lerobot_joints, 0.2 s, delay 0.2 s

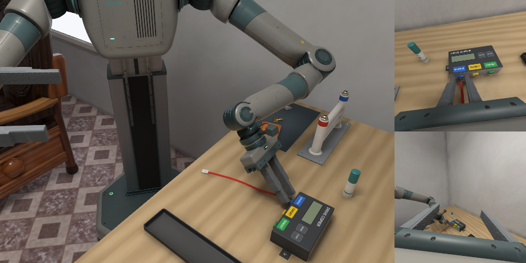R joints 56 30 -17 80 -61 81 -42, 691 -151 461, 4 100 -7, 99 -5 -15, 128. L joints 48 50 -77 118 -163 97 106, 594 367 42, 51 44 -74, 65 -76 0, 28. Torso joints 763. Camera 1172 -12 728, -79 17 -59, 20 98 0
{"right_j1.pos": 55.9, "right_j2.pos": 30.3, "right_j3.pos": -17.1, "right_j4.pos": 80.4, "right_j5.pos": -61.3, "right_j6.pos": 81.3, "right_j7.pos": -42.3, "right_grip.pos": 100, "left_j1.pos": 48.2, "left_j2.pos": 50.0, "left_j3.pos": -77.0, "left_j4.pos": 117.8, "left_j5.pos": -163.0, "left_j6.pos": 97.1, "left_j7.pos": 106.1, "left_grip.pos": 22, "t1.pos": 763.4}

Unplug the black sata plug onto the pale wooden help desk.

{"right_j1.pos": 56.0, "right_j2.pos": 30.3, "right_j3.pos": -17.1, "right_j4.pos": 80.4, "right_j5.pos": -61.3, "right_j6.pos": 81.3, "right_j7.pos": -42.2, "right_grip.pos": 100, "left_j1.pos": 47.9, "left_j2.pos": 50.1, "left_j3.pos": -76.7, "left_j4.pos": 117.4, "left_j5.pos": -163.1, "left_j6.pos": 96.5, "left_j7.pos": 105.6, "left_grip.pos": 22, "t1.pos": 763.1}
